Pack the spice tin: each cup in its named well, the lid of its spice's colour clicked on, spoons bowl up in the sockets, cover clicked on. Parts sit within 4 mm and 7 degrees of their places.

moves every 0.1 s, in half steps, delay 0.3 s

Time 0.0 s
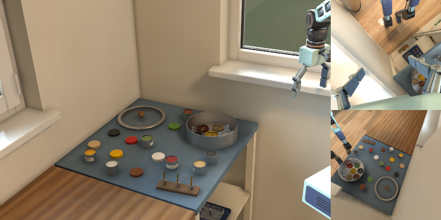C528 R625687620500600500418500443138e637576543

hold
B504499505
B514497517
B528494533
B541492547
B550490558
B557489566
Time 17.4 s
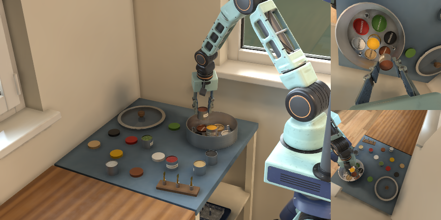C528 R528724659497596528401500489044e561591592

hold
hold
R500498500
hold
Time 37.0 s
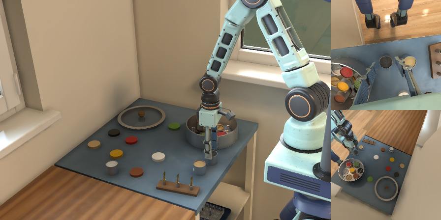C528 R531734599500600500464500407062e565585585

hold
R500500500500500500478
hold
hold
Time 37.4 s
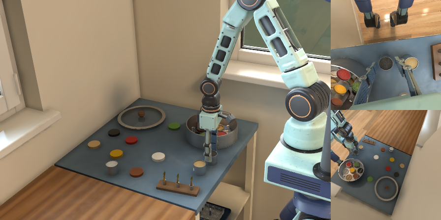C528 R532736599499600500464500407062e565586586

hold
hold
hold
R500482500500498500494
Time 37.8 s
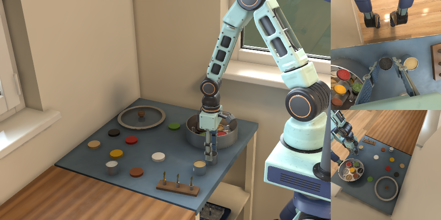C528 R531736600499600500464500407045e565586586

R500452502500496500500
R498426512500492500500
R493414528500488500500
R487424552500484500500
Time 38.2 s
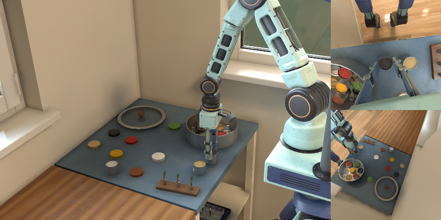C528 R531731600499600500465500406045e569583584

R480446575500484500500
R478472589500486498500
R475490597500484500500
R475500601502484500500e494532562
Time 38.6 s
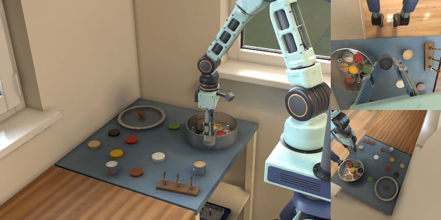C528 R529715610499600500475500403045e578578581

R475506601502484500500e492538564
R477516597502484502500
R480534587502486502500
R484550568502486502500
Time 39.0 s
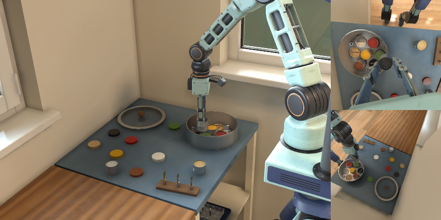C528 R523715634500600500489500401045e577585594

R491558536502488500500
R496552514502492500500
R498536502
R500518500
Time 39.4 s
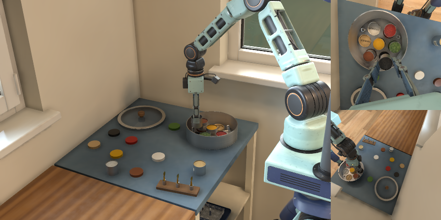C528 R520724646500600500498500400045e573596606

hold
R500502498
hold
hold
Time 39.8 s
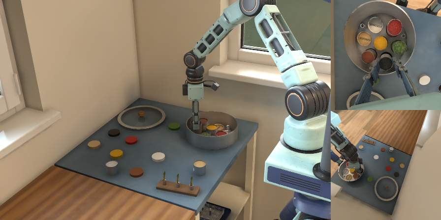C528 R520729646500600500499500400045e571598608

hold
R498510498
R496522498
R498524498
R500516500
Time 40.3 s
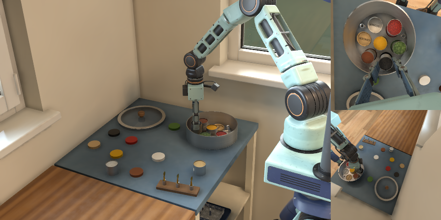C528 R520730646500600500499500400045e571599609

R500512500
R500510500
hold
hold
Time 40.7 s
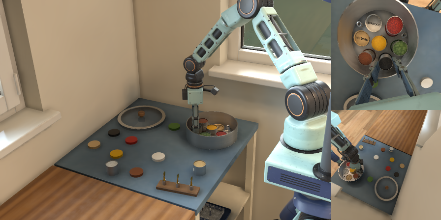C528 R519734646500600500499500400045e569601610

hold
hold
R500502500500500500510
R500502500500500500508
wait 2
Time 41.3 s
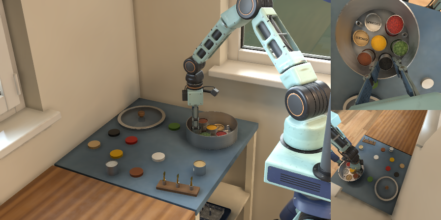C528 R519735646499600500499500400045e569601610

R500490500
R500474500
R496452498
R490430494
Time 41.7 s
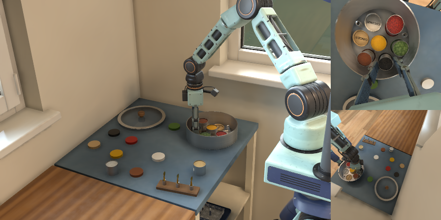C528 R519735646499600500499500400053e569601610

R471428479500498500500
R445444461
R425470448500500500509
R416490442500500500500
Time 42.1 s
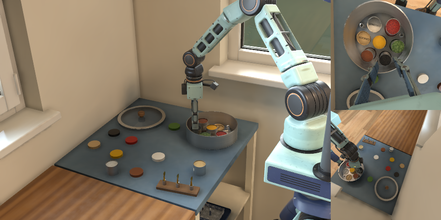C528 R518723645499600501499501400053e572594604

R416504440
R416508442
R416508440
R416508440500498500500
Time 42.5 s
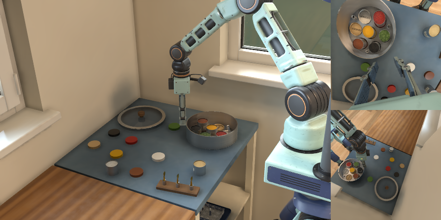C528 R502717633499600501500501400062e563595599

R414510440
R414510440
R416508440
R416506442
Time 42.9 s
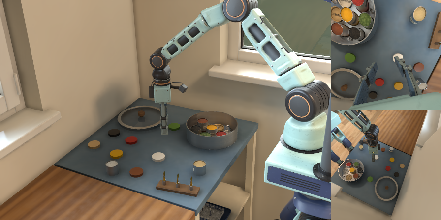C528 R483719620500600501500501400062e550601595

R416508442
R416510440
R416510440
R416510442
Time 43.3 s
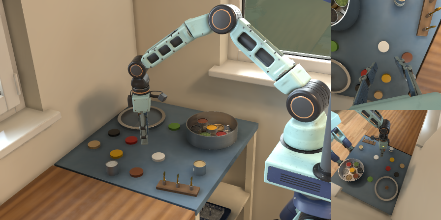C528 R465721607500600500500500400062e538609589

R425512448
R439516456500498502500
R457516471
R476518485
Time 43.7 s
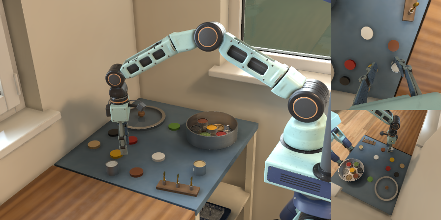C528 R447723593500600500501500400062e526622581

R492514496
hold
hold
R500500500
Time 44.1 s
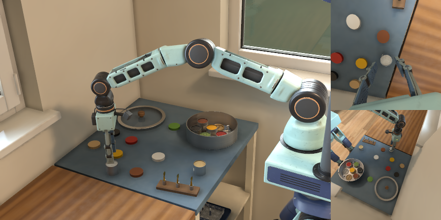C528 R439727588500600500501500400062e522629578

hold
hold
hold
R498520502
R498538502
